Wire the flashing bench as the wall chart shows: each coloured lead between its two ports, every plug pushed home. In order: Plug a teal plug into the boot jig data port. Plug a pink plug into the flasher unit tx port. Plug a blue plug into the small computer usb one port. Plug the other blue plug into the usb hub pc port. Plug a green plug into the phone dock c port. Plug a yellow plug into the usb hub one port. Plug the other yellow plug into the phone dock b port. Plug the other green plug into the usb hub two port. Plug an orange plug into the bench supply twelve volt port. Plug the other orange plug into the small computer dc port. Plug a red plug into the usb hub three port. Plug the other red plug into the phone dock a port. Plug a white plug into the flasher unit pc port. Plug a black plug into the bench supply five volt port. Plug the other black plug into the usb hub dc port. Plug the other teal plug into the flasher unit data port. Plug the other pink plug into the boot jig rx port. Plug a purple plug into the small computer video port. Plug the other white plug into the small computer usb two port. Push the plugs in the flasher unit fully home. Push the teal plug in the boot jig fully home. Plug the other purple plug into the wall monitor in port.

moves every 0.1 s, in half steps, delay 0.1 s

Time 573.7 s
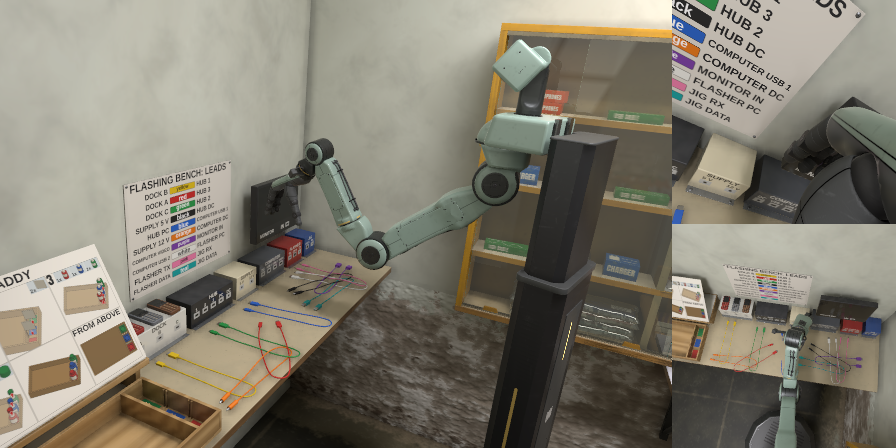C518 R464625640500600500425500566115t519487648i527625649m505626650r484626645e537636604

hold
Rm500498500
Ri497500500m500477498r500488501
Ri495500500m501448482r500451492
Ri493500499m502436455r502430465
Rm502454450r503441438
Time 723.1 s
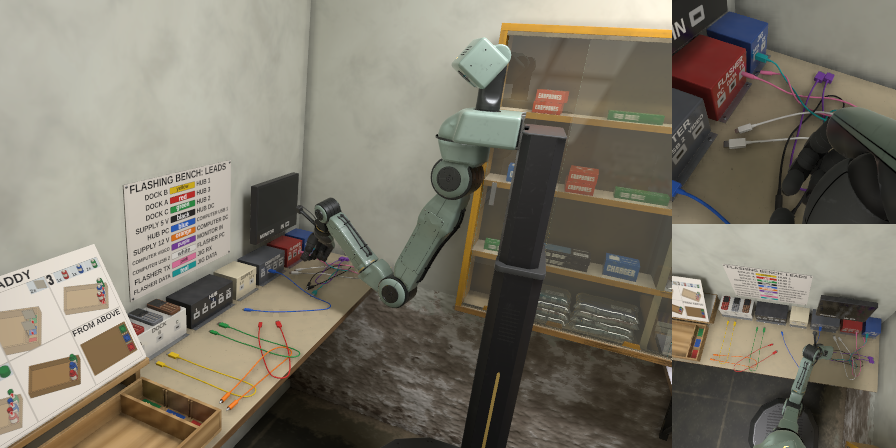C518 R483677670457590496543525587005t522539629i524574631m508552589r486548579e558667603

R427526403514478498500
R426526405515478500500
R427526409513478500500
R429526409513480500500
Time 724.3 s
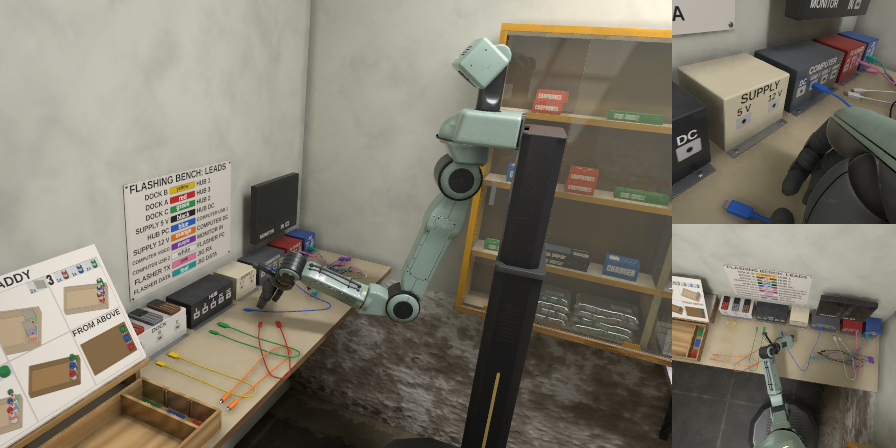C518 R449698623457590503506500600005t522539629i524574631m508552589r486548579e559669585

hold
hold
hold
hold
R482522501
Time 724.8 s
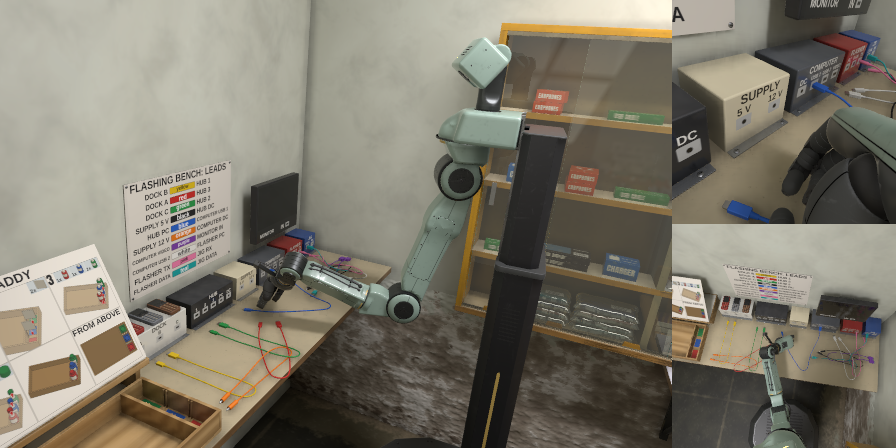C518 R449698623456590502505500600005t522539629i524574631m508552589r486548579e559669585

R466542504
R473542502
R492532500
R502516499
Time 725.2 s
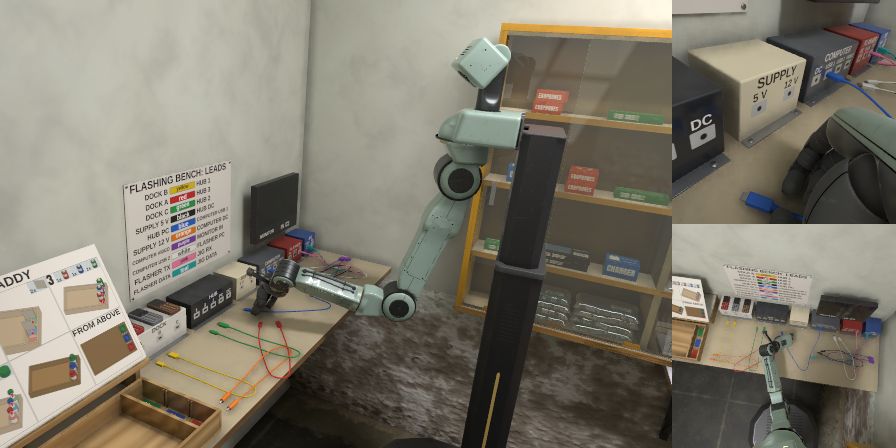C518 R444705624457590502506500600005t522539629i524574631m508552589r486548579e556668585

hold
hold
hold
Rt499499501i500501500
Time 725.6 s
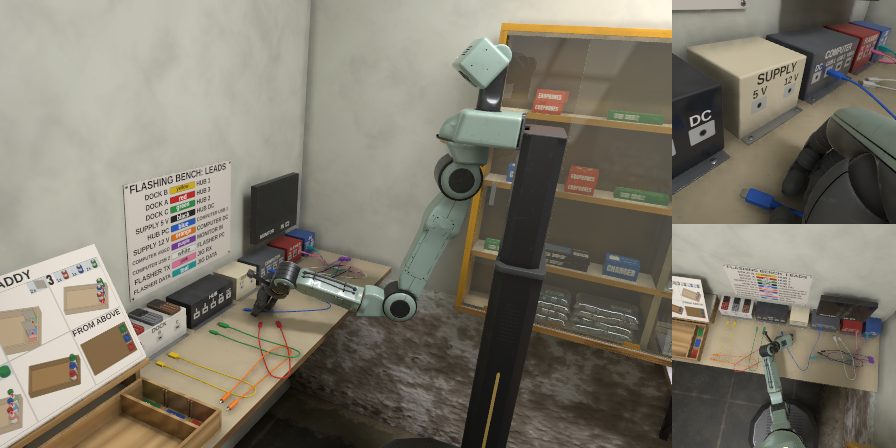C518 R444706624456590502505500600005t523539628i524574630m508552589r486548579e556668585

Ri500499500
Rt499502500i501496500
Rt499503500
Rt499504500i500495500
Ri500495500
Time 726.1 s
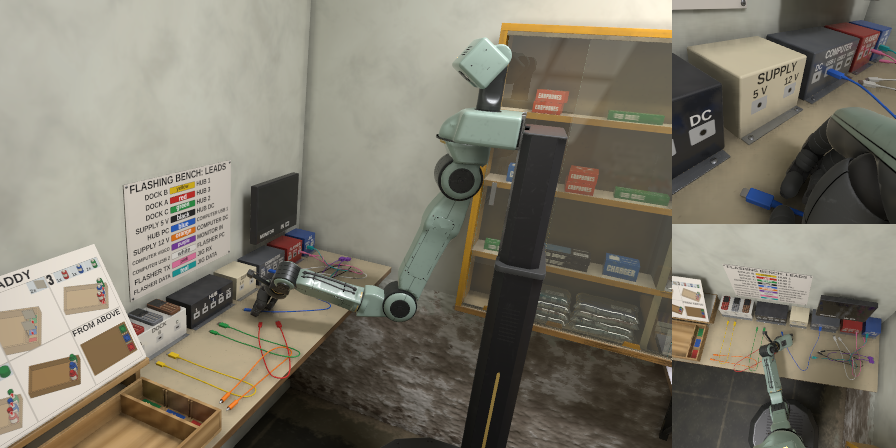C518 R444706624456590502505500600001t523541628i525570630m508552589r486548579e556668585

Rt499503501
Ri500496501
Rt499503500i500496500
Rt499503500
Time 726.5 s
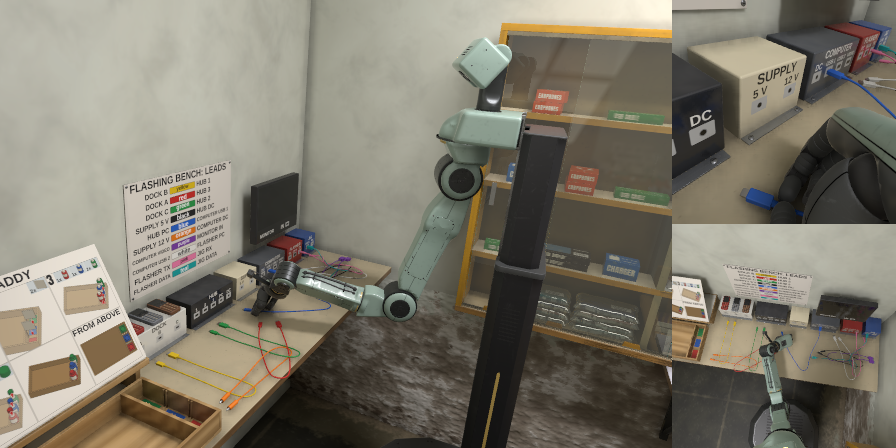C518 R444706624456590502505500600000t523544628i525565631m508552589r486548579e556668585

Rt499504501
Rt499499500
Rt500502499i501496498m500500499r500500499
Rt500504498i501494497m500500496r500500496
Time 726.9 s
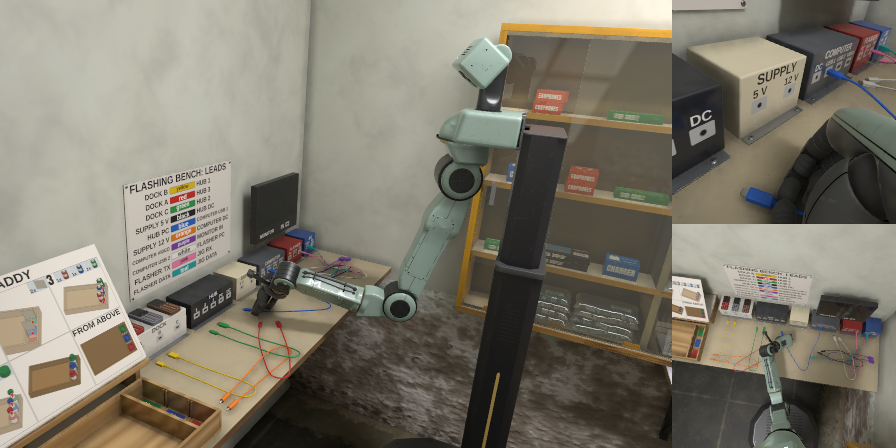C518 R444706624456590502505500600000t523546628i525564631m508552589r486548579e556668585

hold
Rm500500496r500500496
Rm500500496r500500497
Rm500500496r500500497
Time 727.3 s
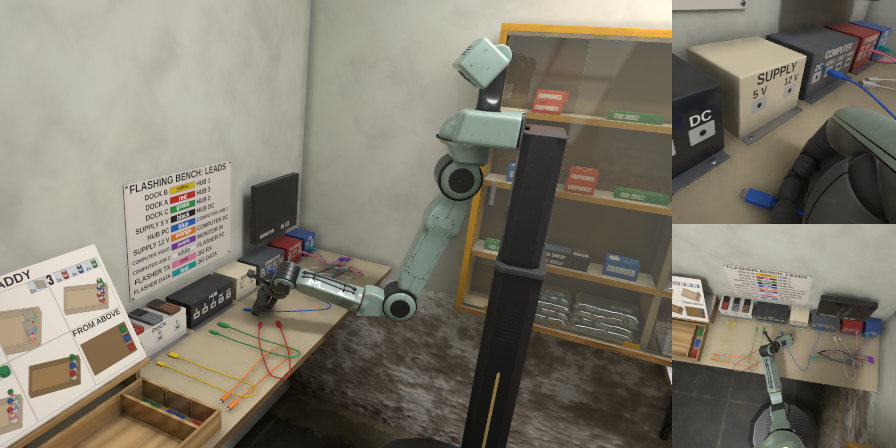C518 R444706624456590502505500600000t523545628i525563631m508552584r486549575e556668585

Rm500500496r500501497
R500502500
R500494500t500504499m500500496r500501497
R500480500i501496498r500501497
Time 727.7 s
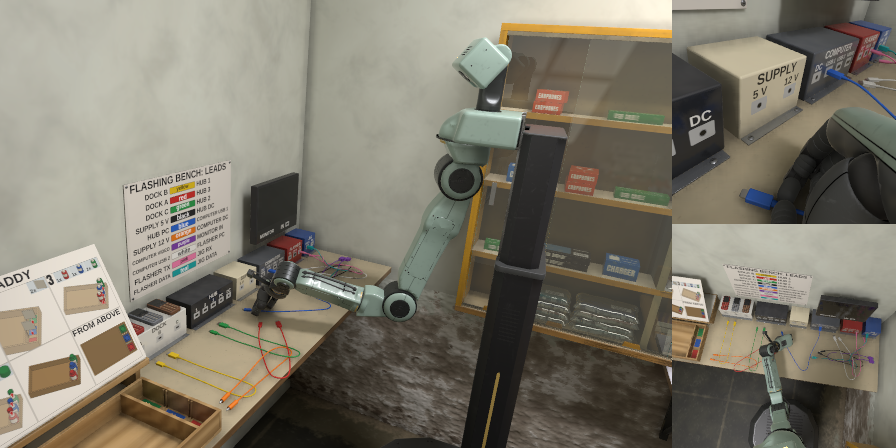C518 R444706624456590502505500600000t523545628i525563631m508552580r486550571e556668585

R500462500t500503499m500501498r500501498
R499454496494506502500t500502499i501497499m500501501r500500501
R495454489484516501500m500500503r500500502
R489464478477524501500m500500504r500500503
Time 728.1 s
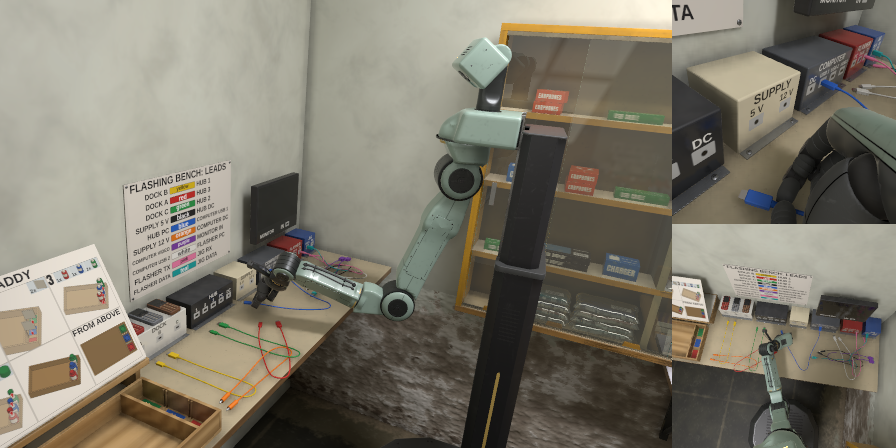C518 R444698623456590501509503600000t523545629i526563631m508553578r486550570e555668585

R486478469474528504500i500497498r500500502
R485490463472530504500
R484496461471530507500t500503498
R480504468471530509500t500504498
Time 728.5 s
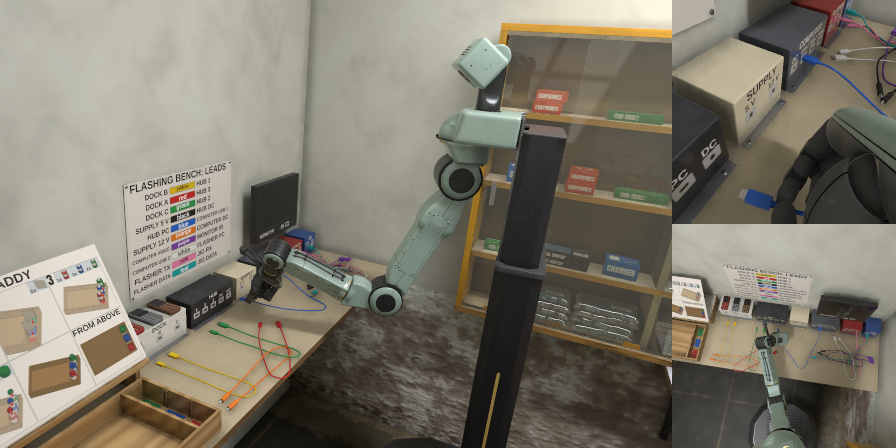C518 R441693616452588493529523593000t522545629i525563631m508553581r486550572e546665585

R476514482473530508500i501496498m500500499r500500499
R479514494479522506500m500500498
R489508499489510503500r500500498
hold
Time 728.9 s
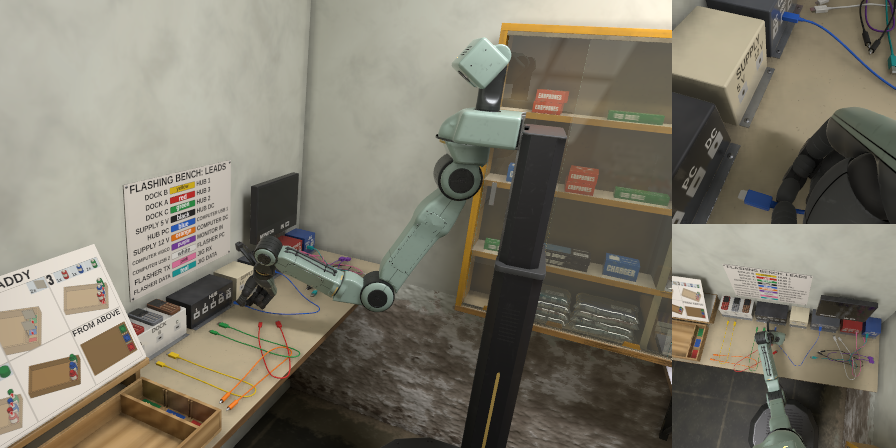C518 R437696612446583488544540580000t522545629i525563631m508553580r486550571e539662586

Rt500503499i500497498
Rm500500501r500500501
Rm500500502r500500502
R498502501504500499500
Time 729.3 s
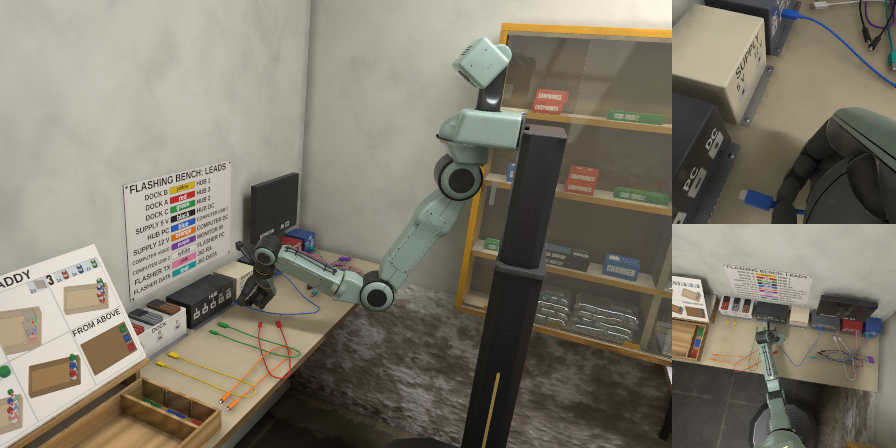C518 R436695612446583487544541580000t522545629i525563631m508553580r486550571e539662586

R485502506514500492500
R472504510525500486500
R464504511530502483500
R466504510528502483500
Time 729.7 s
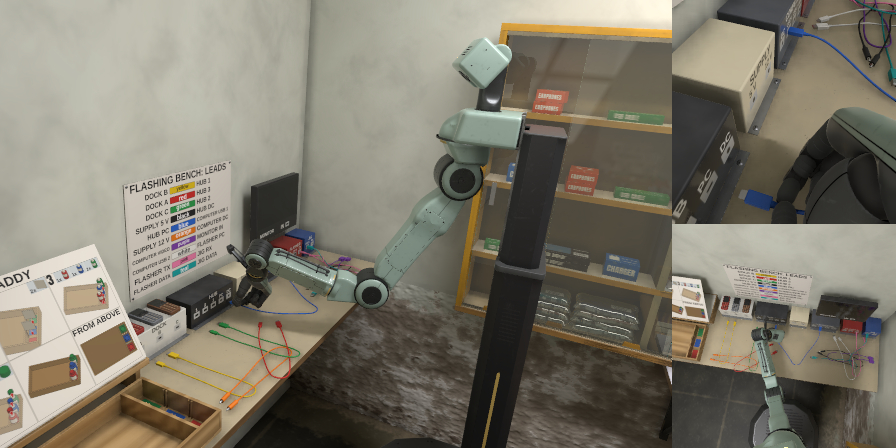C518 R433696614452588498547527584000t522545629i525563631m508553581r486550572e534659585

R474500510518500490500
R484500509
hold
R499498502
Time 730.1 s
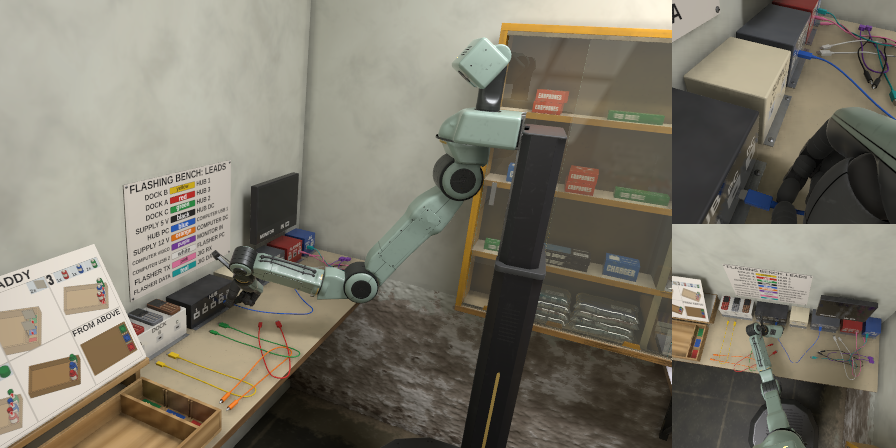C518 R428697616457590508548515586000t522545629i525563631m508553581r486550572e526654583

hold
hold
hold
R500498500497500503500
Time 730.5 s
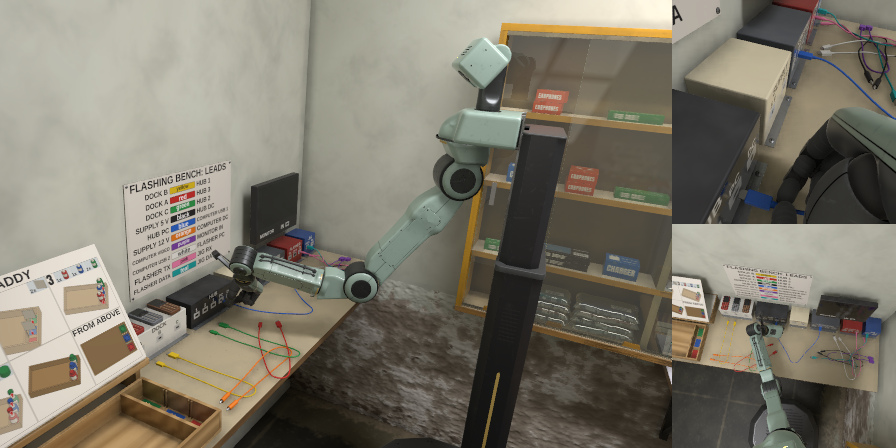C518 R428697616457590508548515586000t522545629i525563631m508553581r486550572e526654583

R498498501493498504500
R498498501495498504500
hold
R495500504
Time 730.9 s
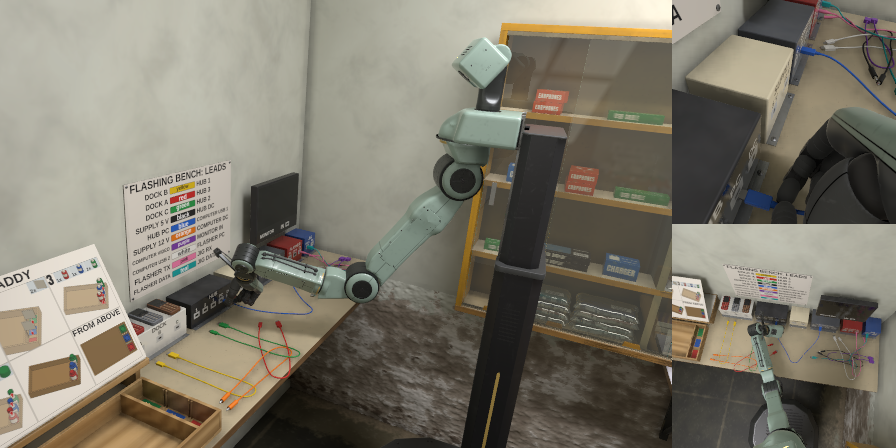C518 R427696616455589505547519586000t522545629i525563631m508553581r486550572e527654583

R489500505
R491500505
hold
hold
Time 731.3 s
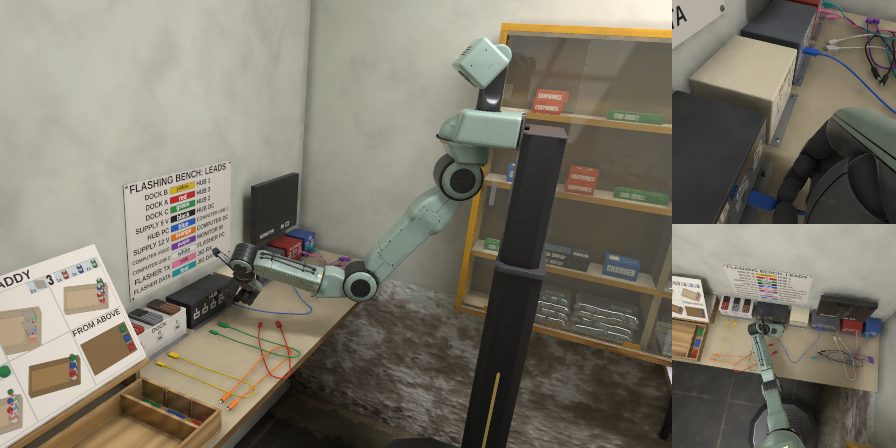C518 R426696617455589505547519586000t521545629i525563631m508553581r486550572e526653584

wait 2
Ri501496498
Rt501504498m500500499r500500499
hold
R494500502t501507497i501493496m500500498
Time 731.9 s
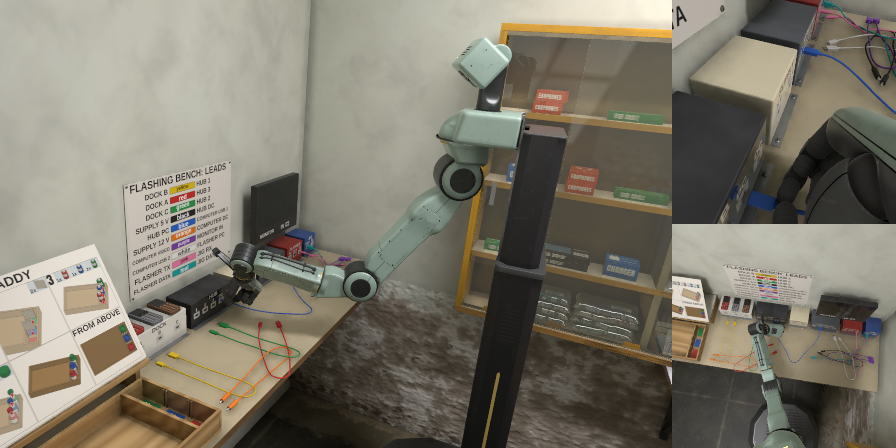C518 R426696617455589505547519586000t521545629i525563631m508553581r486550572e526653584

R487500506t502509495i502491494m500500498r500501498
Rm500501497r500501497
Rm500501497
hold
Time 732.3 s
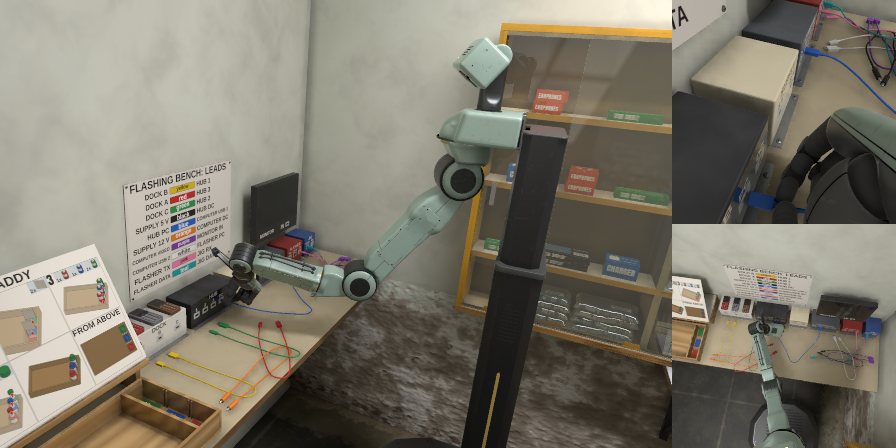C518 R426697617455589505547519586000t522545629i527563631m508554578r486551569e525653584

R489498503r500501499
hold
R487498504
R482500503
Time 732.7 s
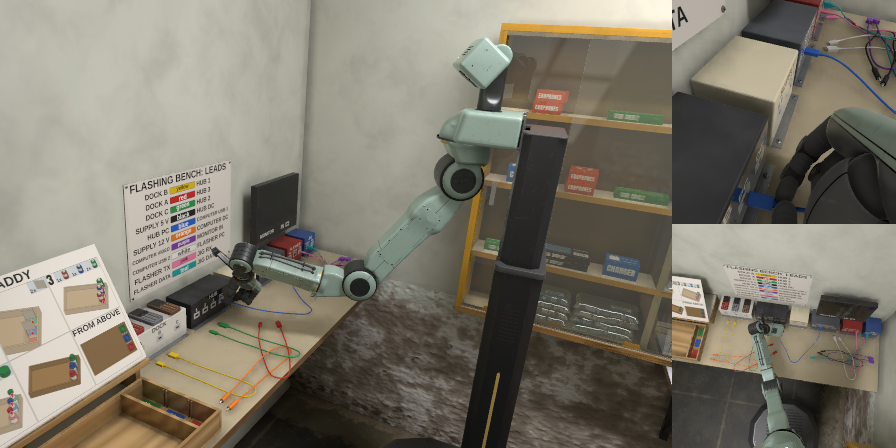C518 R426696617455589505547519586000t522545629i527564631m509554577r486552568e525653584

R478498504
R478498504
R476496505
hold
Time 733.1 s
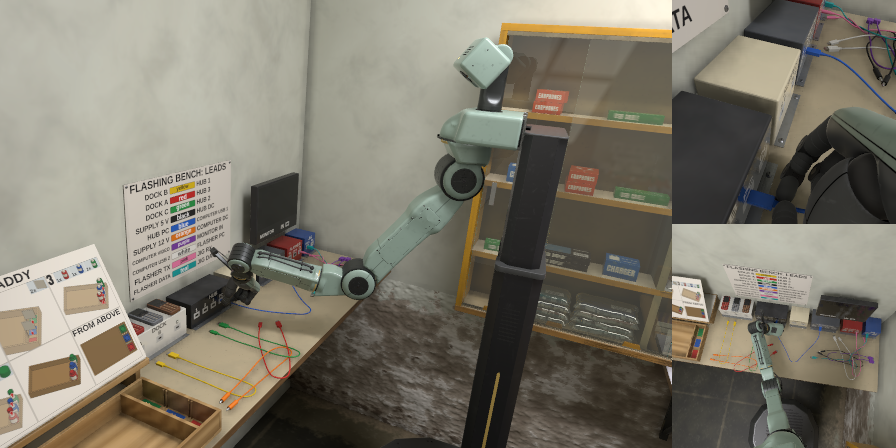C518 R425697617455589505548519586000t522546628i527564631m509554577r486552568e524652584

hold
R489500503i500490495
R496500501t501504497i500496497m500499503r500498503
R500502500t501497499i499505499m499498509r500497508
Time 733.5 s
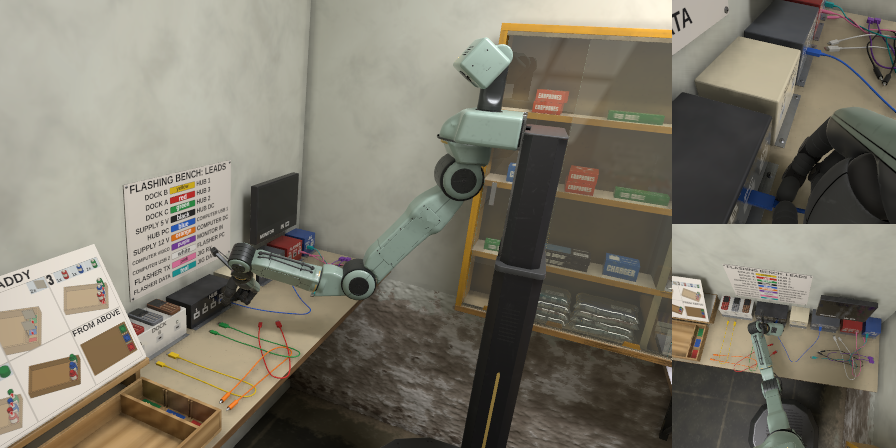C518 R424696617454589505547519586000t521546628i525564631m509554577r486552568e524652584

R500500500t501493501i499510500m500497509r500499508
Rt501492501i498511501m500499509r500499507
Rt500495501i498508501m500501505r500499505
Ri500502500
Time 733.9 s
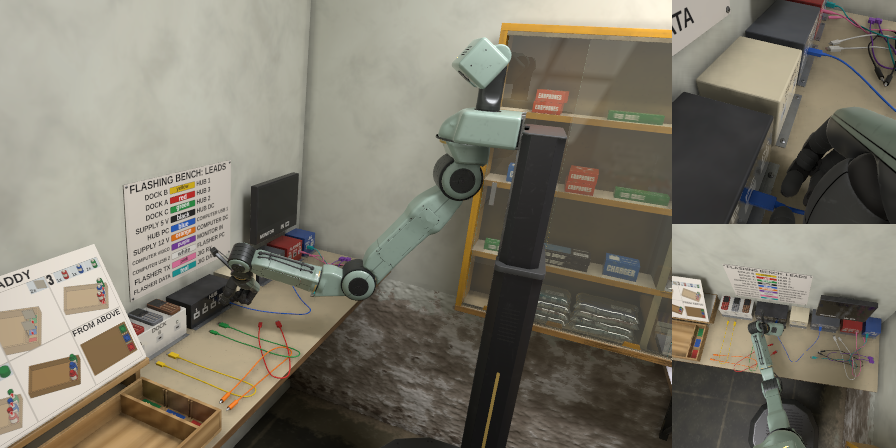C518 R424696617455589505547519586005t523539629i524574631m508551588r486549577e524652584

hold
Ri500499500
hold
hold
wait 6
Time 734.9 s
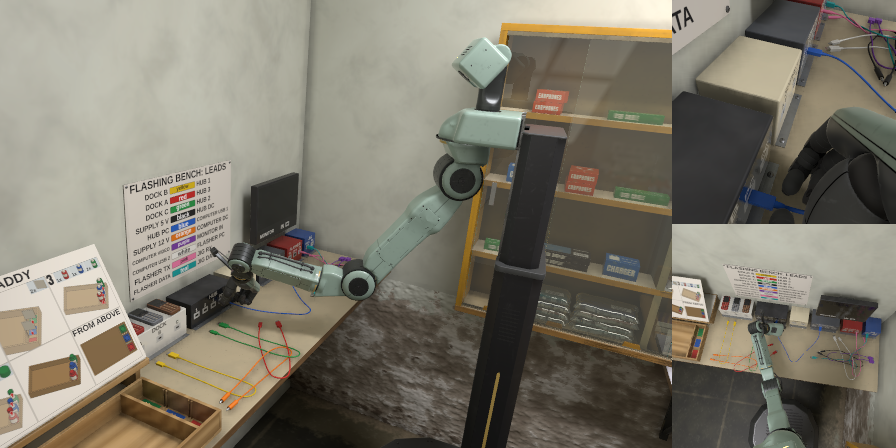C518 R424696617455589505547519586006t522538629i524574631m508552589r486548579e524652584

hold
hold
hold
hold
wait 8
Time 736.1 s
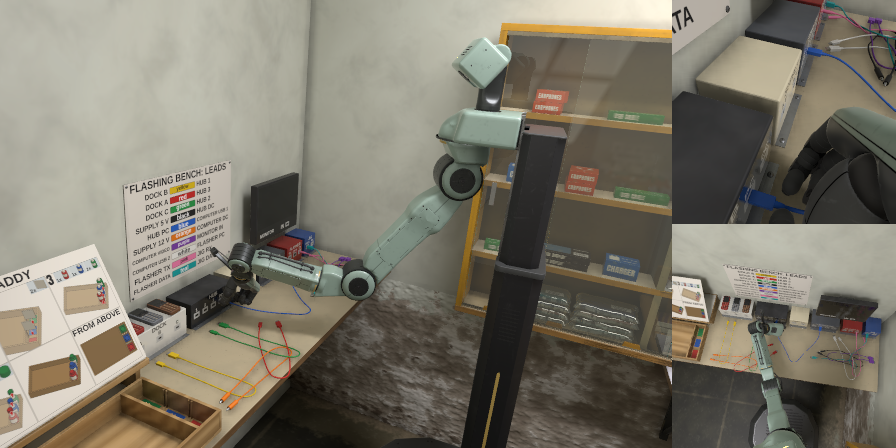C518 R424696617455589505547519586006t522538629i524574631m508552589r486548579e524653584

hold
hold
hold
hold
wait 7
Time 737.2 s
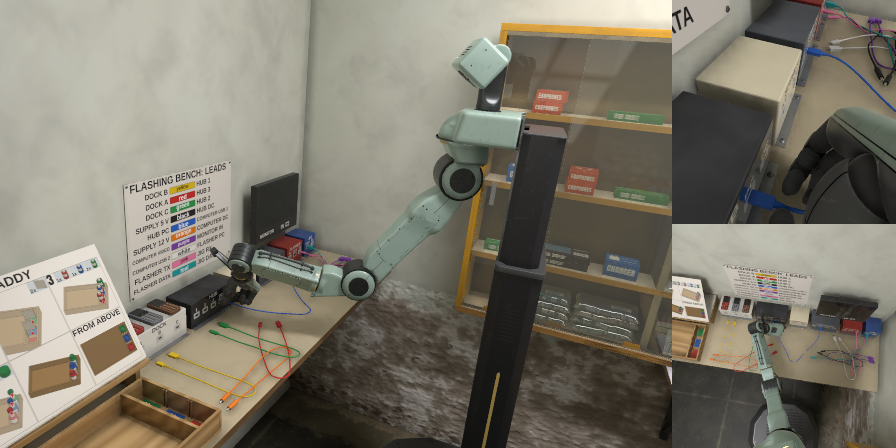C518 R424696617455589505547519586006t522538629i524574631m508552589r486548579e524652584

hold
hold
hold
hold
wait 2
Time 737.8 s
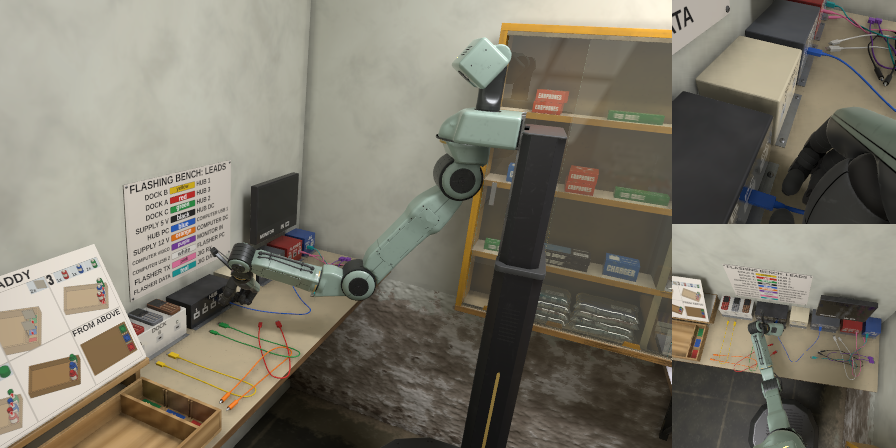C518 R424696617455589505547519586006t522538629i524574631m508552589r486548579e524652584

R500498500
R504486499
R507470496
R518456490
R534450490
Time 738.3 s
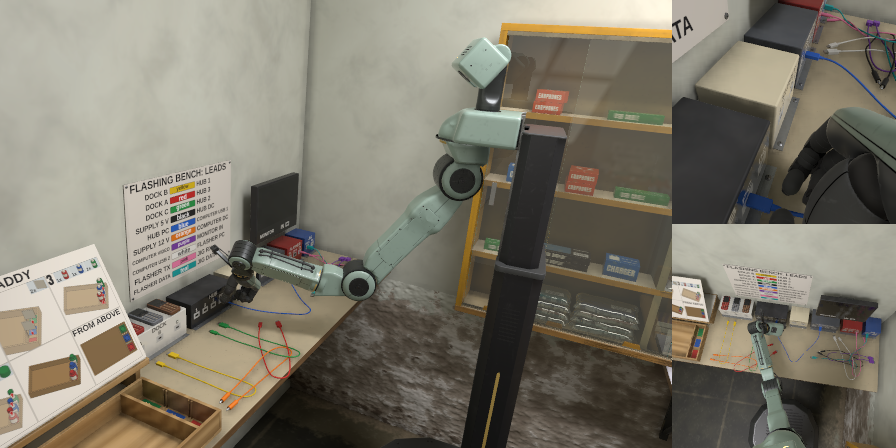C518 R425693617455589505547519586006t522538629i524574631m508552589r486548579e525653584

R562460506
R589474526
R605482536
R612482540
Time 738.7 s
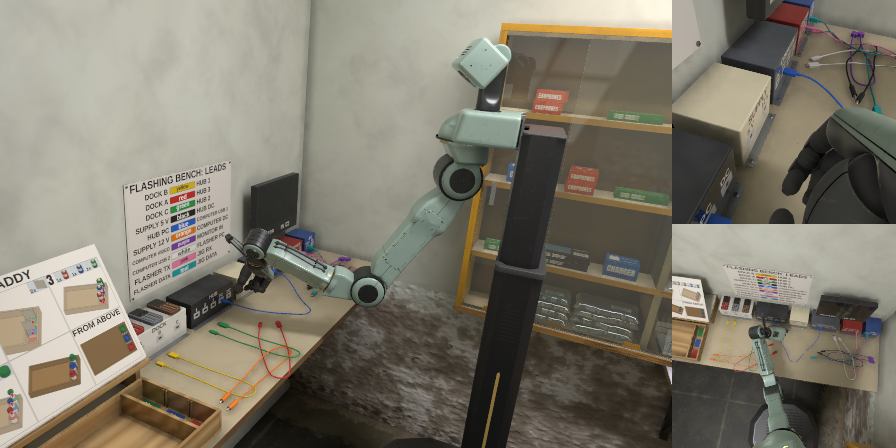C518 R438684618454589505547519586006t522538629i524574631m508552589r486548579e534659584

R614480539499500498500
R614480539
R614480539
R610482538
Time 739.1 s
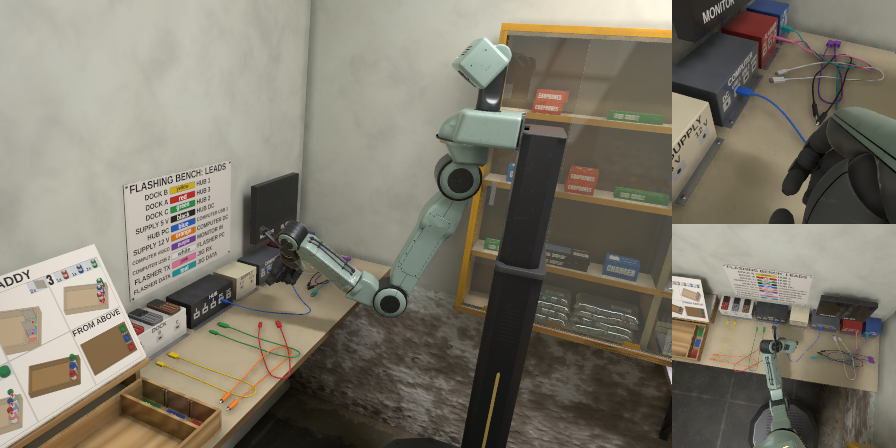C518 R462680627454589504546520586006t522538629i524574631m508552589r486548579e552667587

R574488526
R531496512
hold
hold
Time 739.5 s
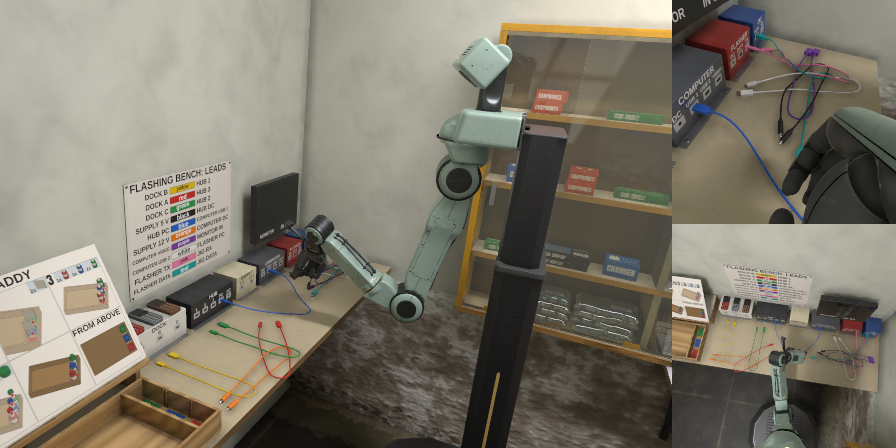C518 R478677633454589504546520586006t522538629i524574631m508552589r486548579e563670588

hold
hold
B500500501
B500500506
